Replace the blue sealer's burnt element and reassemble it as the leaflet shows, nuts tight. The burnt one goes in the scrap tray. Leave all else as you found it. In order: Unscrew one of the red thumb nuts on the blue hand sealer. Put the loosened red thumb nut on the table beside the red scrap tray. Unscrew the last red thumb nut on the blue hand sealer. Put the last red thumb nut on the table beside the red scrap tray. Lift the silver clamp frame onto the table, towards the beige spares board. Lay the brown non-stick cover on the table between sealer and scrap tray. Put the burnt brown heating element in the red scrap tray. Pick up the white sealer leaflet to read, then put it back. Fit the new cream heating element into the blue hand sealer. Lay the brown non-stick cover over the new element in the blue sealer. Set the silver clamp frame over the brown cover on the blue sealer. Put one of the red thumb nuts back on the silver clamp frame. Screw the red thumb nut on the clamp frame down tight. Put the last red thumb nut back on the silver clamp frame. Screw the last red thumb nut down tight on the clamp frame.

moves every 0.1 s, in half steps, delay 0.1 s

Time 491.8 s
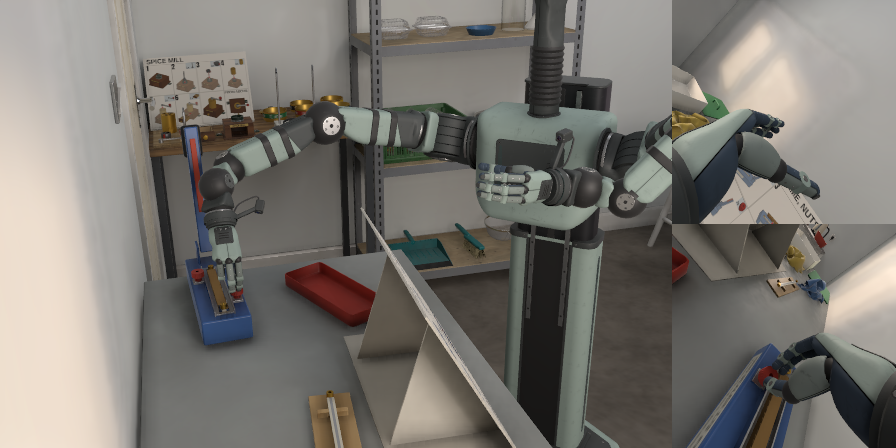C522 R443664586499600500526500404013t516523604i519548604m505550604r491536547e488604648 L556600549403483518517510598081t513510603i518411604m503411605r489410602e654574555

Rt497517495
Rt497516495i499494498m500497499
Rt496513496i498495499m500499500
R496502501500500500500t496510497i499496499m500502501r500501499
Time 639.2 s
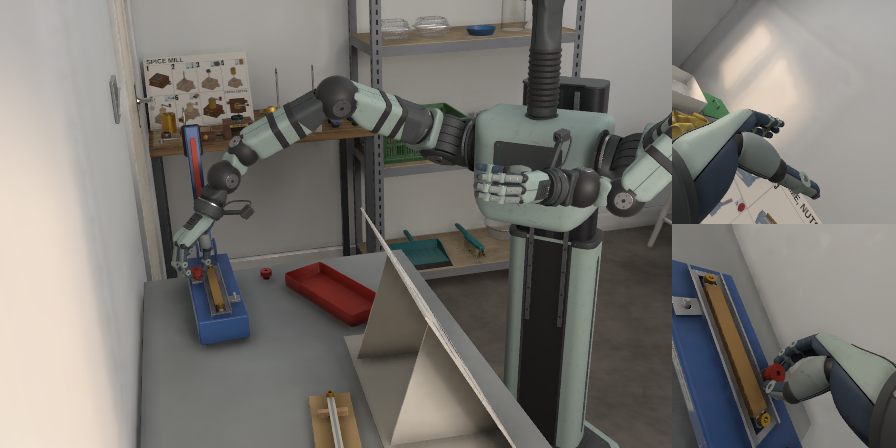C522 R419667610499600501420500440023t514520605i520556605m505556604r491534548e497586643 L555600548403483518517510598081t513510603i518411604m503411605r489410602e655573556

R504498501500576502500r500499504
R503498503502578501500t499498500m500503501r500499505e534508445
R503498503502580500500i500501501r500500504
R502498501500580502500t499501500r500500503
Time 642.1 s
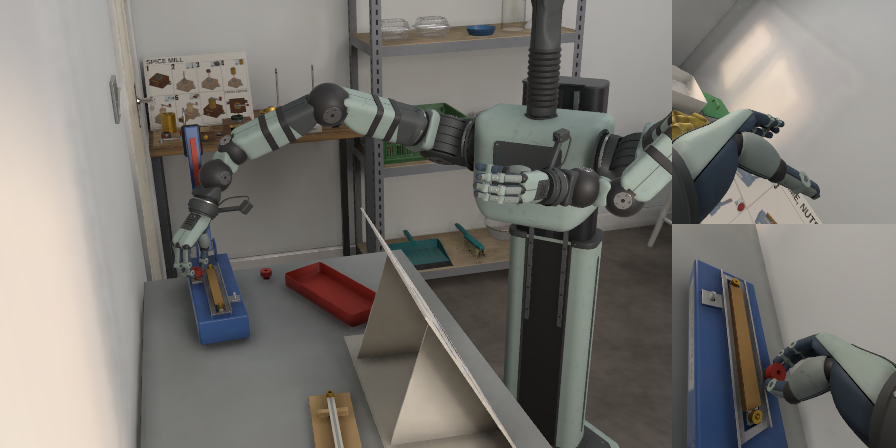C522 R419667610499600501442500418018t514522604i520553605m505553605r491534549e492591648 L555600549403483518517510598081t513510603i518411604m503411605r489410602e655573556

R502498500500502500500t500516495i499493498m500493497
R502496500500506500500t500506499i500498499m500498499
R504496499500518500500t500499500i500501500m500501500
R504498499500534502500
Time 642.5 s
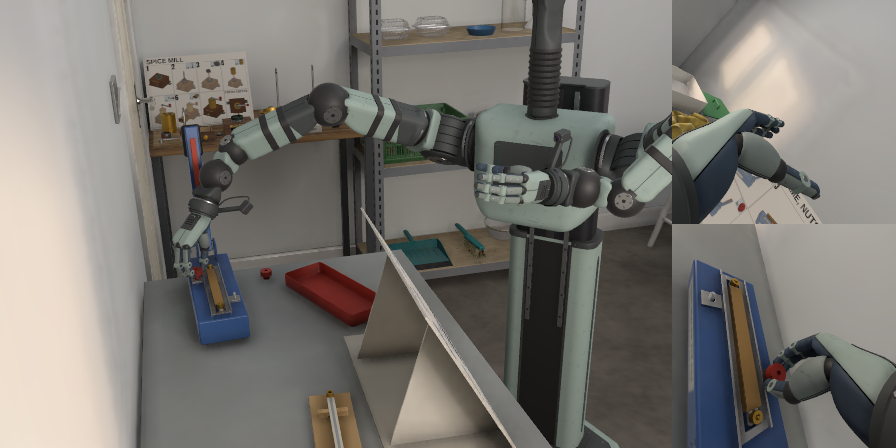C522 R419667610500600501441500419019t514522604i520554605m505553605r491535548e493591648 L555600548403483518517510598081t513510603i518411604m503411605r489410602e655573556

R502498500500556502500i500501500m500501500
R502496501500574500500t501500500i500501500m500501500
R504496501500578500500t501499500i500503500m500503500
R502498501500578502500t501496500i500505500m500506500r500499502
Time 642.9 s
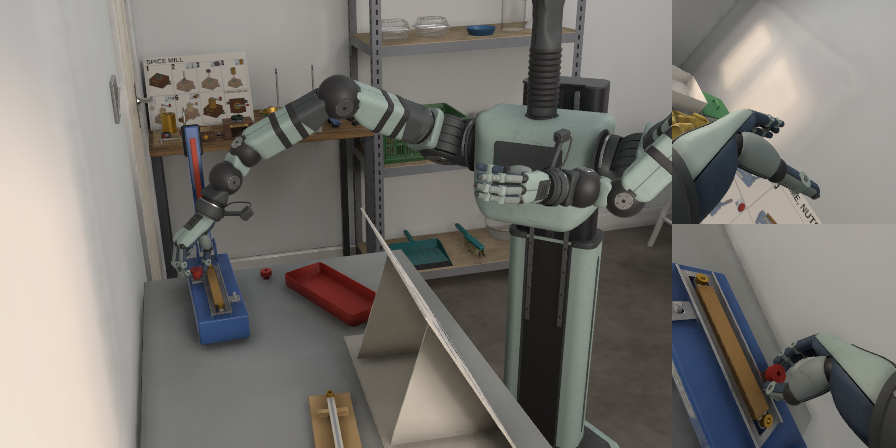C522 R419667610500600500416500446023t513519604i520555605m505555605r491535548e499585640 L555600548403483518517510598081t513510603i518411604m503411605r489410602e655573556

R503500503502578501500t500497500i500505500r500499505
R503500503502580500500t499499500
R503498503500580502500r500500504
R503498503500580502500m500501500
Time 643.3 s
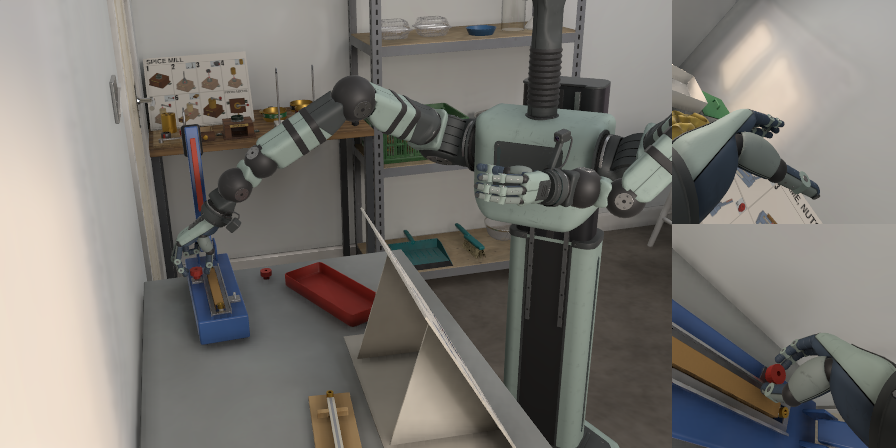C522 R420667610500600501400500500031t514517604i520560605m505561605r492533552e505585630 L555600548403483518517510598081t513510603i518411604m503411605r489410602e655573556

R502500501500570502500r500500502
R502500501500556502500
R502498501500532500500
hold
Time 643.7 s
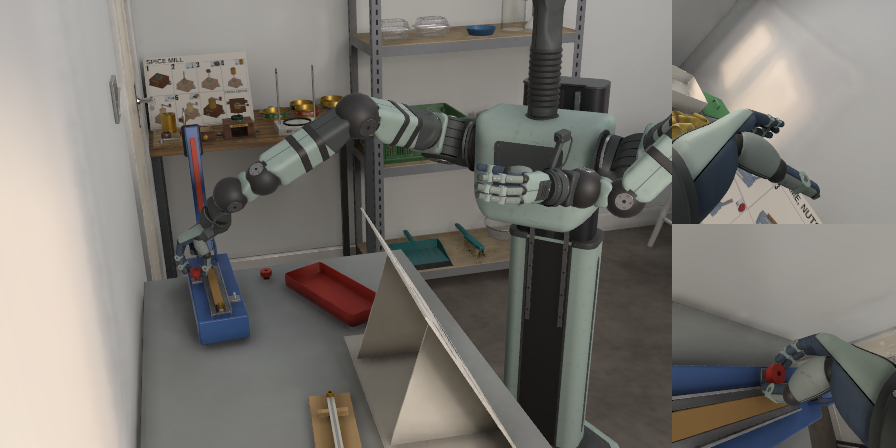C522 R420667610499600500413499549032t513517604i520561605m505561605r492533555e506593624 L555600548403483518517510598081t513510603i518411604m503411605r489410602e655573556

R503498503
hold
Rt500502500i500499500m500499500
Rt500505500i500496500m500495500
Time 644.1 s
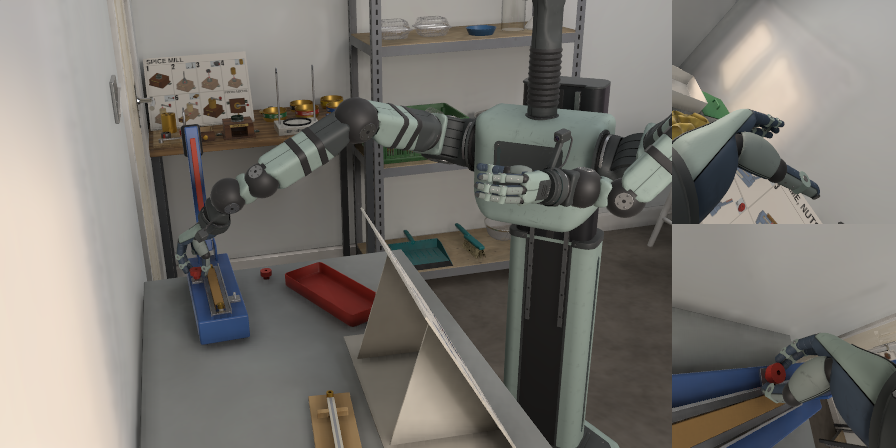C522 R420667610499600500415499553031t513517604i520561605m505561605r492533555e506594624 L555600548403483518517510598081t513510603i518411604m503411605r489410602e655573556

R500498502500498500500
R500498502500496500500t500504500i500496500m500495500
R502498501500494500500t500499500i500496500m500496500
R502498501500482500500t500505499i500499500m500499500
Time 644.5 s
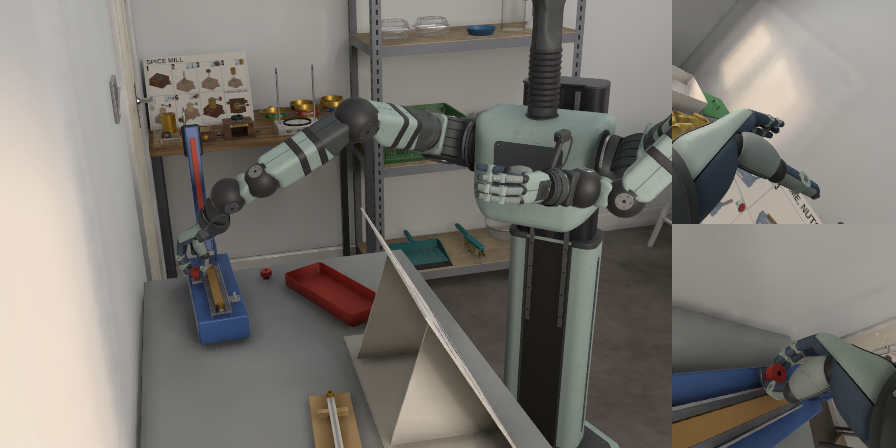C522 R420667610499600500414499552023t513521605i520556605m505556605r492533555e506594624 L555600548403483518517510598081t513510603i518411604m503411605r489410602e655573556

R502498501500466500500t501513497i499496499m500496498r500501498
R502498501500442500500t501516495i499495498m500494497r500500497e506468515
R500498502500420500500t500514496
R500496502500410500500t500516495i500493498m499492497r500500498
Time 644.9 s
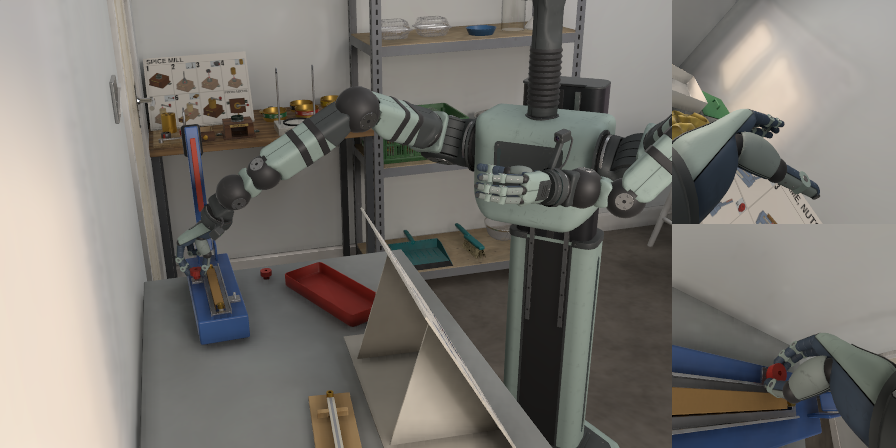C522 R420667610499600501402499522019t514523604i519555605m505555605r492534553e507589626 L555600548403483518517510598081t513510603i518411604m503411605r489410602e655573556

R500496502498410499500t500518495i499492498m499491497r500500498
R500498500498412499500t500520493i499491497m500490496r500500498
R500498500500412500500t500521493i499491497m500490496r500500498
R500496500500406500500r500500498
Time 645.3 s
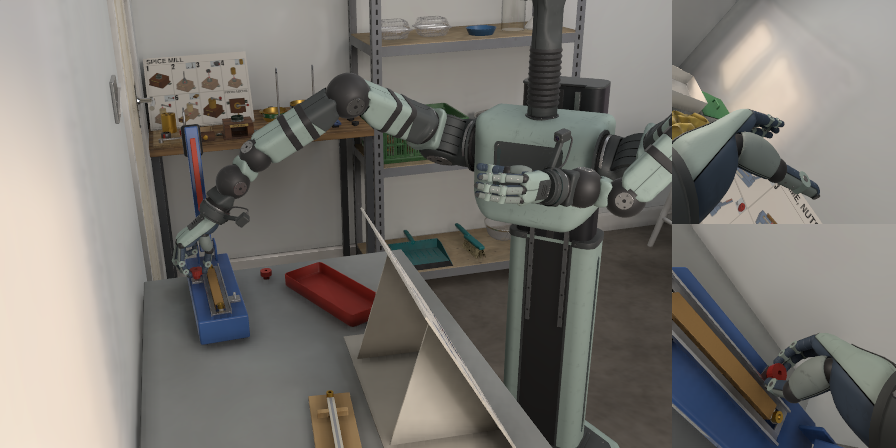C522 R420667610499600501409500459018t514523604i520554604m505555605r492534551e502584636 L555600548403483519517510598081t513510603i518411604m503411605r489410602e655573556

R500498498498408500500r500501498
R500498500498438500500
hold
Rr500501499
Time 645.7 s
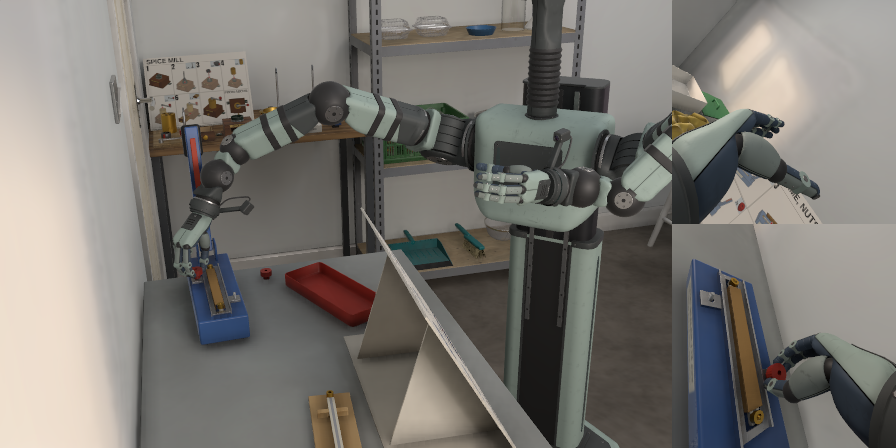C522 R419667610499600501442500419018t514523604i520554604m505554604r492535549e493590647 L555600549403483518517510598081t513510603i518411604m503411605r489410602e655573556

R502496500500500500500
Rt499517495i499494499m500494498
R500498500500502500500t500506499i500498500m500498500
R502496500500506500500t500499500i500500499m500501500r500499501
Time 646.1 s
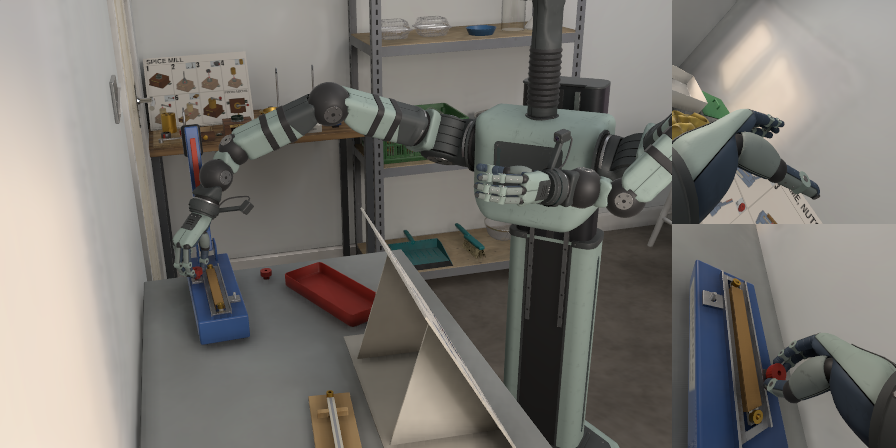C522 R419667610499600501442500418019t514523604i520554605m505554605r491536548e492591648 L555600548403483518517510598081t513510603i518411604m503411605r489410602e655573556

R502498500500518500500i500501500
R502498500500534500500i500501500
R502498500500556500500t500500499i500501500m500501500
R502496501500572502500t500498500i500503500m500503500
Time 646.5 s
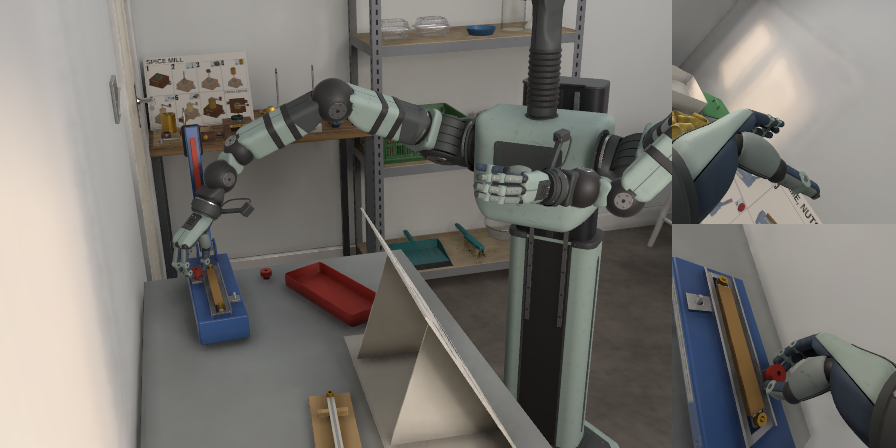C522 R419667610500600501429500430022t514520605i520555605m505555605r492535549e495588645 L555600548403483518517510598081t513510603i518411604m503411605r489410602e655573556

R504496501500578502500t501497500i500504500m500504500
R504498501500576502500t501497500i500502500
R502500501502576500500t500498500i500501500m500503500r500500502e532510445
R500500502502578500500i500502500r500499504
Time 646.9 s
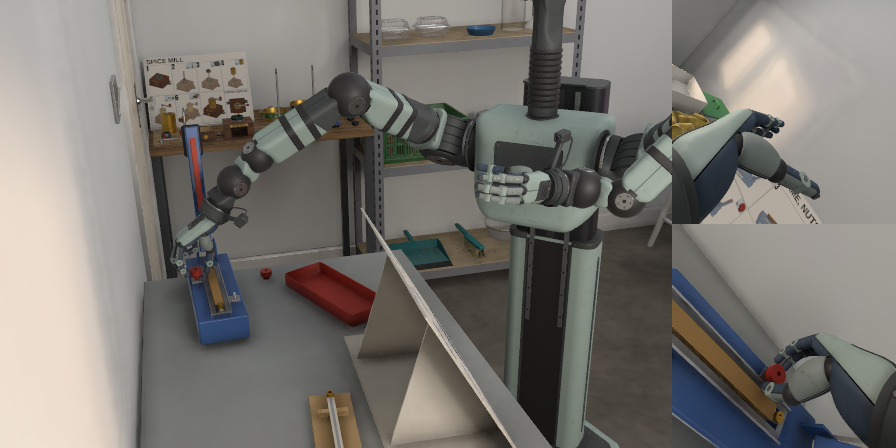C522 R420667610499600500402499478029t514517604i520558605m505559605r492535549e503584635 L555600548403483518517510598081t513510603i518411604m503411605r489410602e655573556

R500498502500580502500t499500500i500502501r500499505
R503498503500580502500i500502501m501501501r500500504
R503498503500572502500
R502498501500556502500r500500502
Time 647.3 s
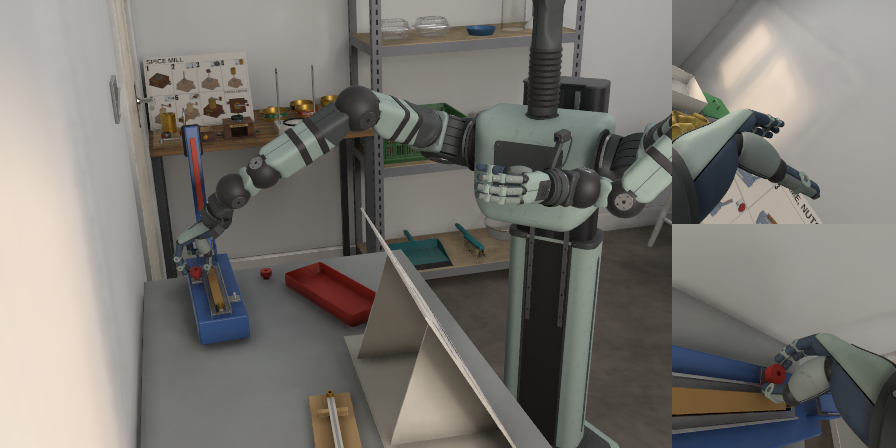C522 R420667610499600501406499535032t513517604i520561605m505561605r492534554e507589626 L555600548403483518517510598081t513510603i518411604m503411605r489410602e655573556

R504500501500532500500
R502498501
hold
hold
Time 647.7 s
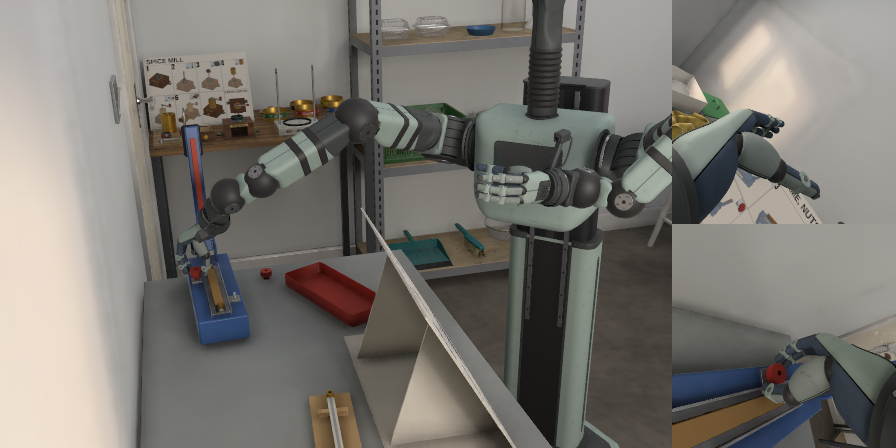C522 R420667610499600500415499553032t513517604i520561606m506561606r492534556e506594624 L555600548403483518517510598081t513510603i518411604m503411605r489410602e655573556

Rt499502500i500497500m500498500
R502500501500498502500t499505500i500494500m500494500
R502498501500496502500i500494500
R502498501500492500500t500505500m500495500
R502498501500482500500t501500500m500499500
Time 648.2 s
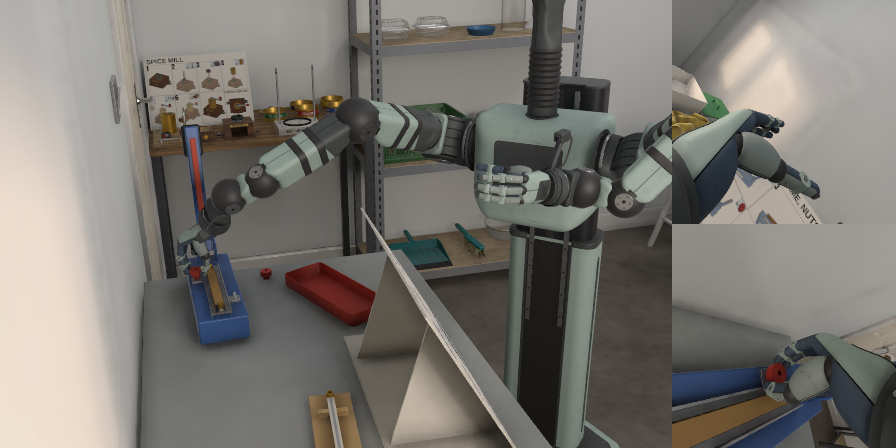C522 R420667610499600501414499552023t512520604i520556606m506556606r492534556e506594623 L555600548403483518517510598081t513510603i518411604m503411605r489410602e655573556

R502498501500466500500t501508498i499495498m499496498r500500499
R502498501500442498500t501517495i498491497m499492496r500500497
R500498502500422498500t501522492i498489496m499490495
R502496501500412500500t501521493m500491496r500500498
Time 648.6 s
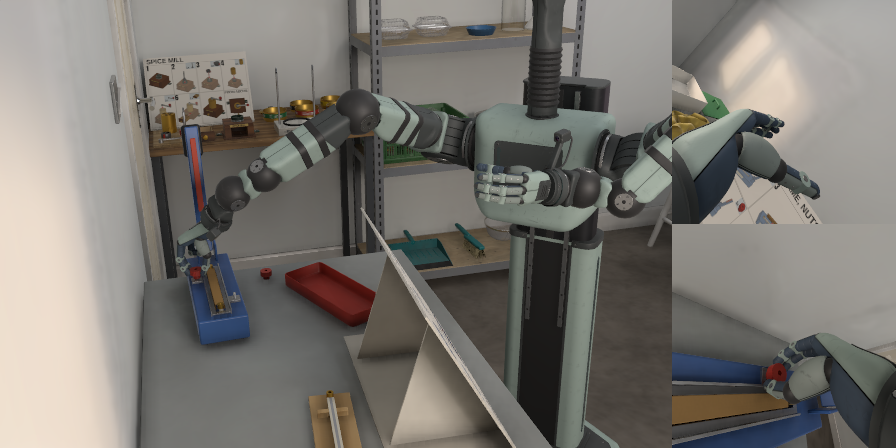C522 R420667610499600501404499529019t514522604i520554605m505554605r492534554e507589626 L555600548403483518517510598081t513510603i518411604m503411605r489410602e655573556

R502496500498410500500i499489497m500491497r500500498
R500496500498410499500r500500498
R500496500500412498500t500520493r500500498
R502498500500408500500
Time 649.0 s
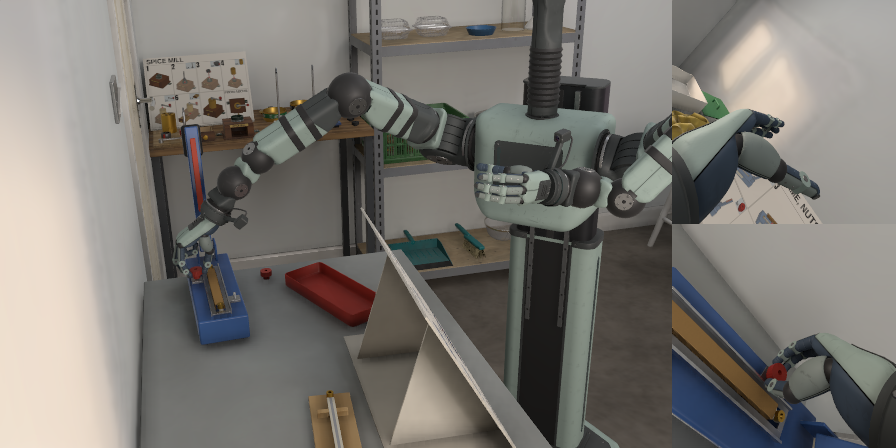C522 R420667610499600501406500465018t513523604i521553605m505554605r492534551e502584636 L555600548403483519517510598081t513510603i518411604m503411605r489410602e655573556

R502498500498408500500r500500498
R502498500498440500500
R500498500500476500500t501519494i498492497m500492497r500501498
Rt501518494
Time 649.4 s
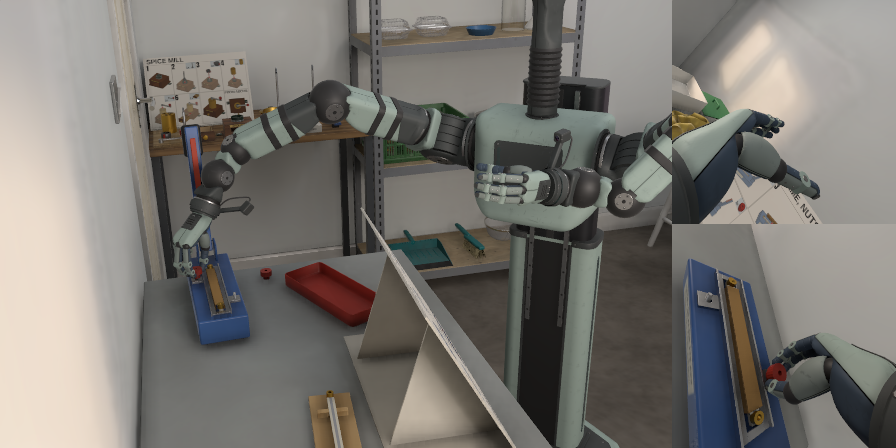C522 R419667610499600501441500419018t512523604i521553605m505553605r492534549e493590648 L555600549403483518517510598081t513510603i518411604m503411605r489410602e655573556

Rt501517495m500493497r500501499
Rt501516496i498493498r500501499
R502496500t500514496m500494498
R502492501t500514496i499494498m501495498r500501499
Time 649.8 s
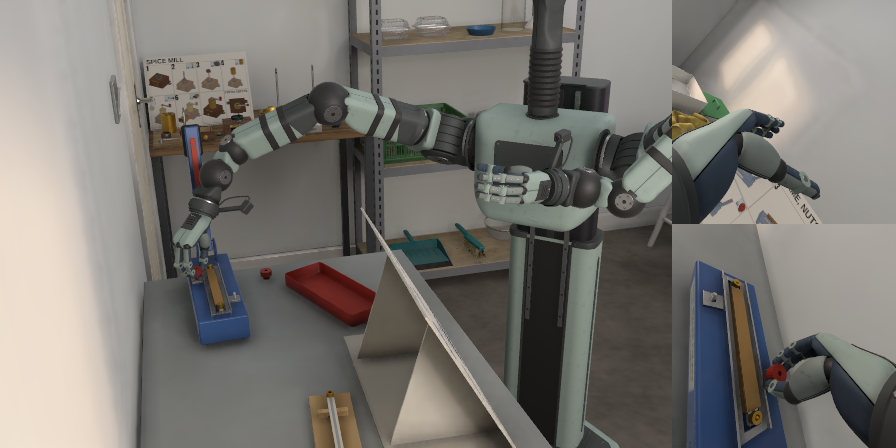C522 R419667610499600501443500418018t512522604i520553605m505553605r492535548e492591648 L555600548403483518517510598081t513510603i518411604m503411605r489410602e655573556

R502490501t500513496i499495498
R502488500t500512497m500495498
R502486500
R502484501t501511497
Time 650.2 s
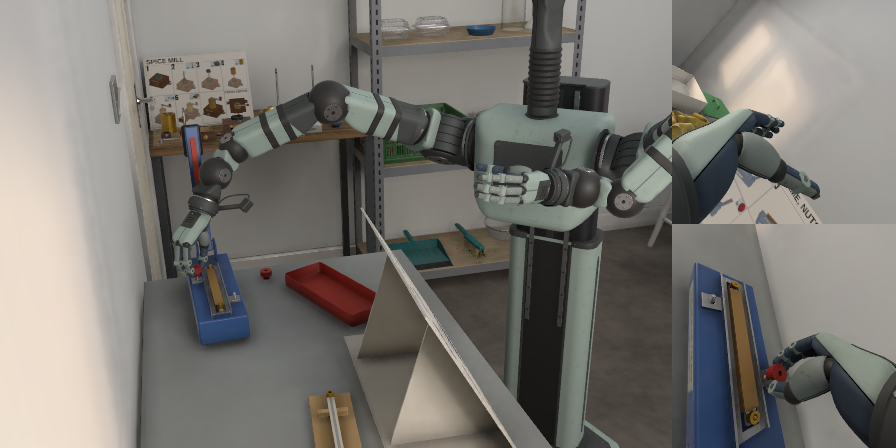C522 R419665610499600501442500418019t512522604i520553605m506554605r492536547e493590648 L555600548403483518517510598081t513510603i518411604m503411605r489410602e655573556

R504486501i499495499m500495498
R504486501
R504486501
R502488501
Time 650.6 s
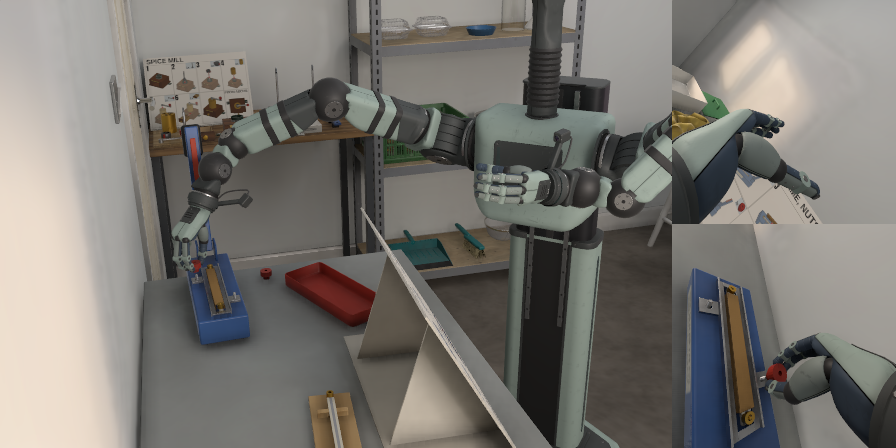C522 R419663610499600501442500418019t512522604i520554605m505554605r492536547e493588649 L555600548403483518517510598081t513510603i518411604m503411605r489410602e655573556

R502492501
hold
hold
R506498501500504500500e505502486
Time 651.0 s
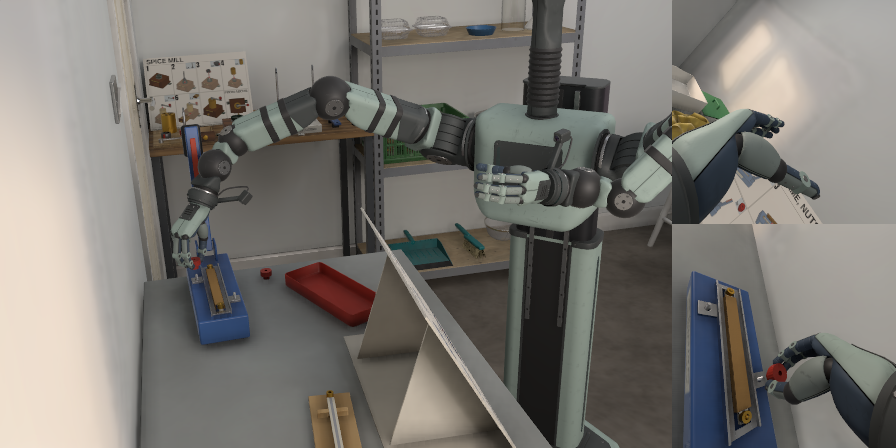C522 R419661610499600501442500418019t512522604i520554605m505554605r492536547e493588649 L555600548403483518517510598081t513510603i518411604m503411605r489410602e655573556

R529496508500526500500e535470459
R551494517498550500500e568438441
R565488523499564502500
R568490527500568500500
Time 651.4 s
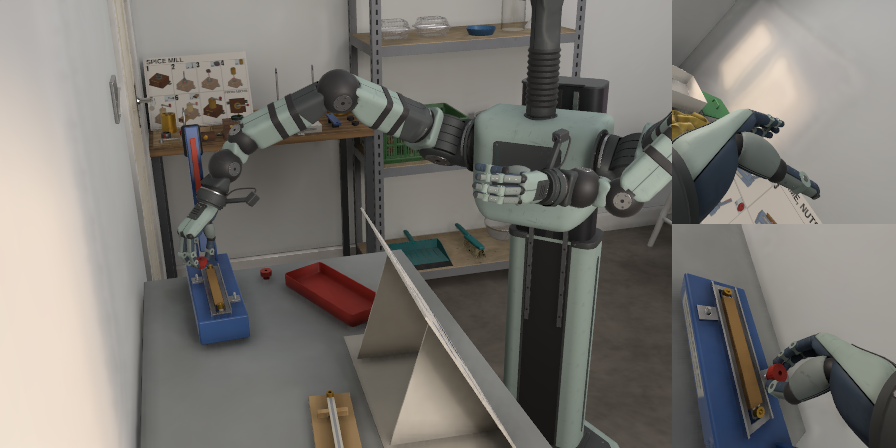C522 R424661611499600500428500430019t512522604i520554605m505554605r492536547e500581642 L554600548403483518517510598081t513510603i518411604m503411605r489410602e655573556

R567496529500570500500
R564500528500568500500
R566500527500568500500
R568500525500568498500
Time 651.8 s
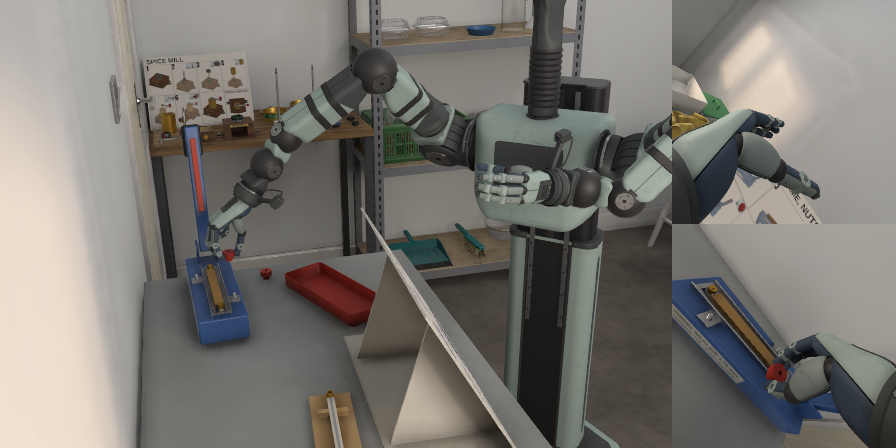C522 R438660616498600500404498473019t512522604i520554605m505554605r492536547e518571631 L555600548403483518517510598081t513510603i518411604m503411605r489410602e655573556

R566498525500568498500
R566500525501568498500
R568500527502568500500
R570502526500568500500
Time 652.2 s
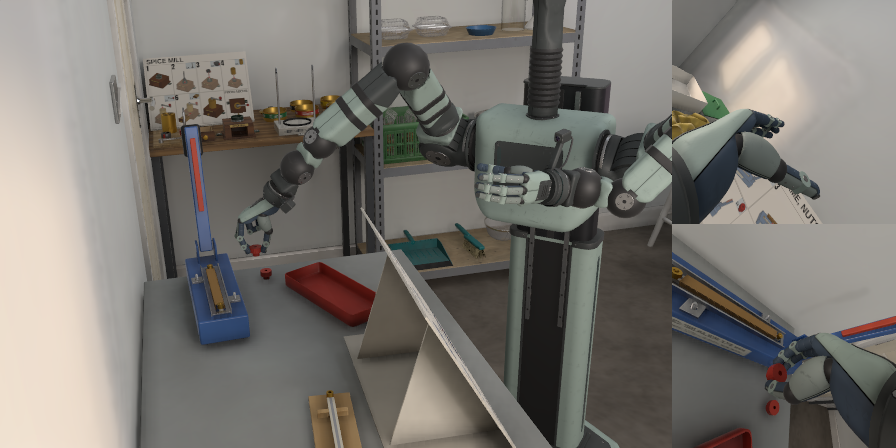C522 R452660622499600500403499522019t512522604i520554605m505554605r492536547e532568623 L555600548403483518517510598081t513510603i518411604m503411605r489410602e655573556

R577502531500568498500e530486503
R586502535500568498500e514472525
R595500537500560498500e517470529
R602500539500552498500e518470531
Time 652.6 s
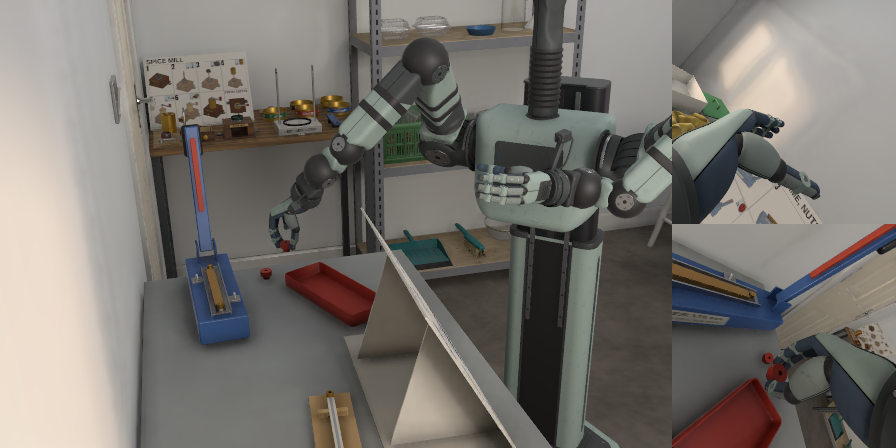C522 R468661628498600500425499566019t512522604i520554605m505554605r492536547e540565624 L555600548403483518517510598081t513510603i518411604m503411605r489410602e655573556

R604500539500542498500e522470532
R604504539500534498500e525474529
R600516540501530498500e509480529
R593532537500532498500e486492518
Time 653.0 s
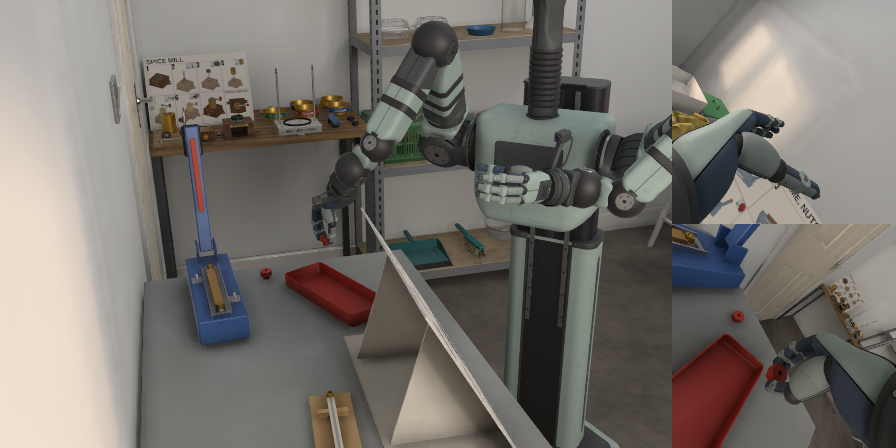C522 R489661635498600500450499587019t512522604i520554605m505554605r492536547e546559630 L555600548403483518517510598081t513510603i518411604m503411605r489410602e655573556

R564562526500532498500
R530588513500530498500
R507584504500520498500
R500558502
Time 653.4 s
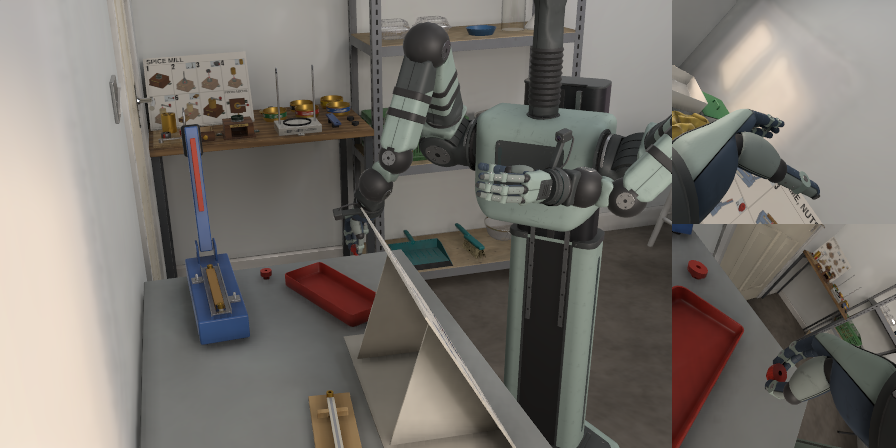C522 R503673641499600500471500596019t512522604i520554605m505554605r492536547e538562628 L556600548403483518517510598081t513510603i518411604m503411605r489410602e655573556

R501534504
R503522503500500500500
R502514501
R500510500
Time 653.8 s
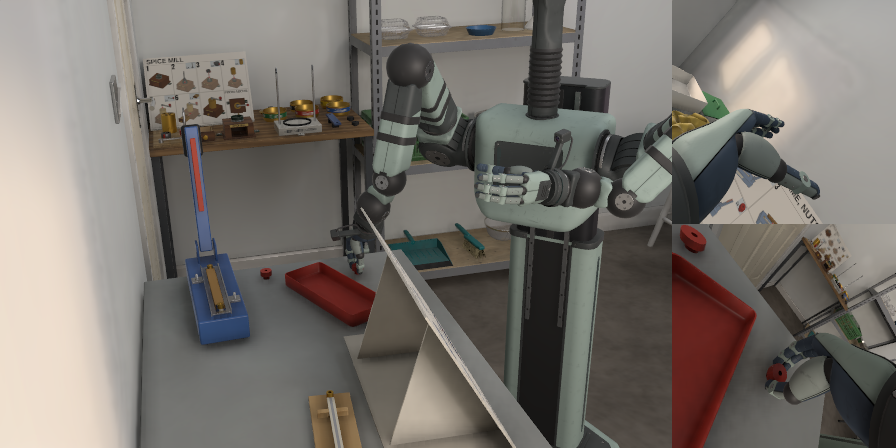C522 R503683641499600500474500597019t512522604i520554605m505554605r492536547e532569623 L555600548403483518517510598081t513510603i518411604m503411605r489410602e655573556

R498506500
hold
hold
R500500502
hold
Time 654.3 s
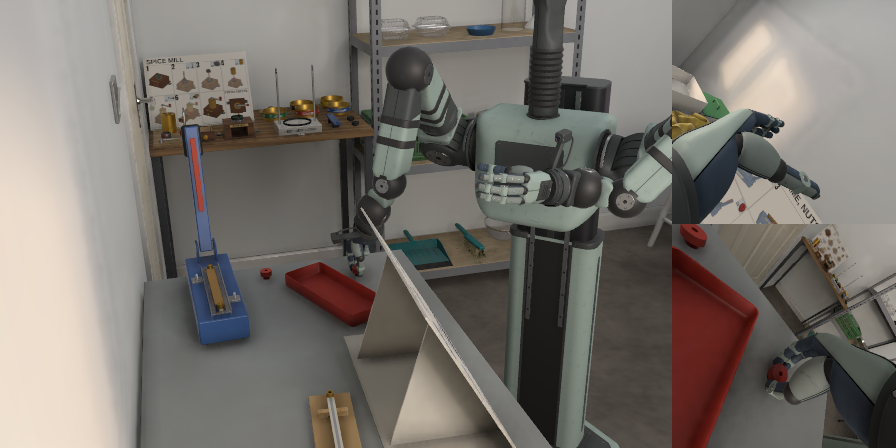C522 R503684641499600500474500597019t512522604i520553605m505554605r492536547e532570622 L555600548403483518517510598081t513510603i518411604m503411605r489410602e655573556

hold
hold
R500500502
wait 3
Rt501508498i499496499m500497499
Rt500503500i500499500m500499500
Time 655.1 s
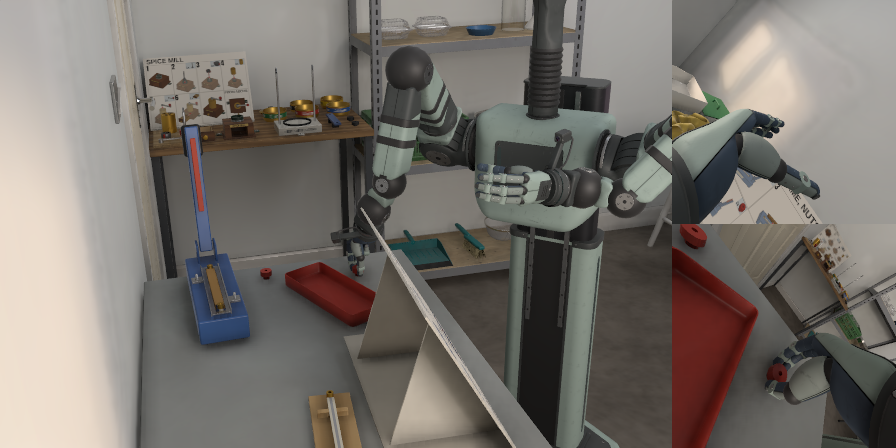C522 R504684641499600500474500597019t512522604i520554605m505554605r492536547e532570622 L555600548403483518517510598081t513510603i518411604m503411605r489410602e655573556

Rt500499500i500501500m500501500
hold
Ri500501500m500501500
Rt500499500i500501500m500501500
Rt500497500i500503500m500503500
Rt500493500i500508500m500508500r500499502
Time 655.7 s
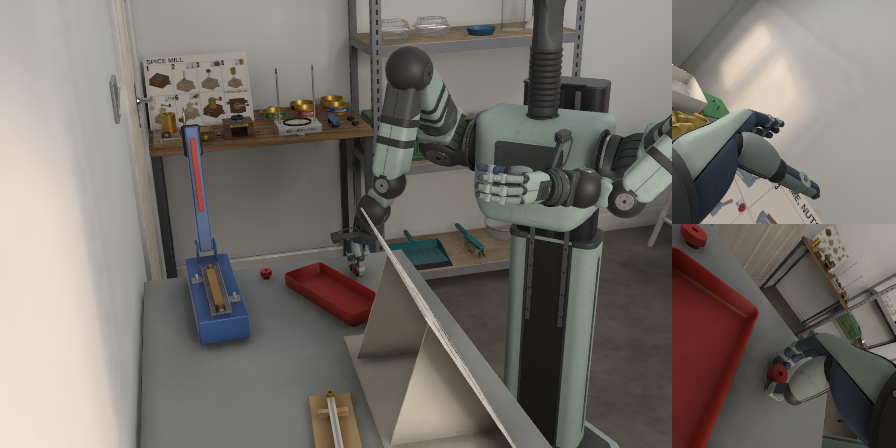C522 R503684641500600500474500597023t512520604i520555605m505556605r492536547e532570622 L555600548403483518517510598081t513510603i518411604m503411605r489410602e655573556

Rt501491500i500511500m500510500r500498505
Rt501489500i500512500m500511500r500498506
Rt501491500i500510500m500509500r500499505
Rt500495500m500506500r500500504
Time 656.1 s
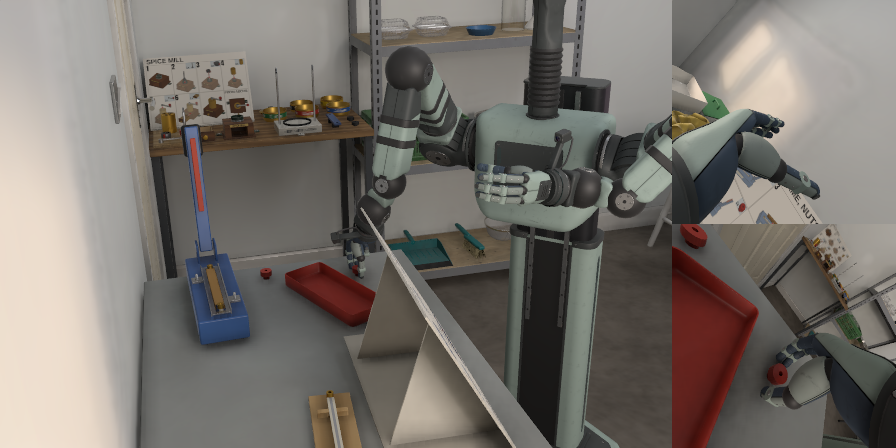C522 R503684641500600500474500597043t512511604i520566605m505567605r492534551e532570622 L555600548403483518517510598081t513510603i518411604m503411605r489410602e655573556

Rt500498500
hold
R500498502
R500494502
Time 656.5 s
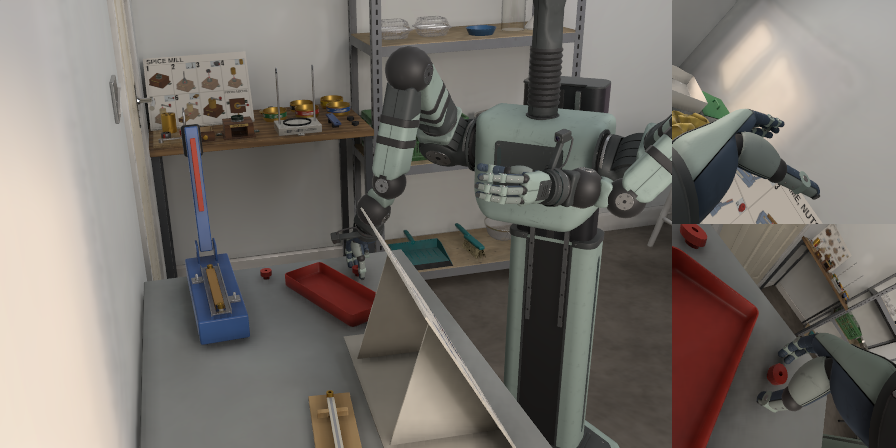C522 R503684641500600500474500597054t512506604i520572605m505572605r492534555e532570622 L555600548403483518517510598081t513510603i518411604m503411605r489410602e655573556

R500488500
R500476500
R498462500500496500500
R486444493500476500500
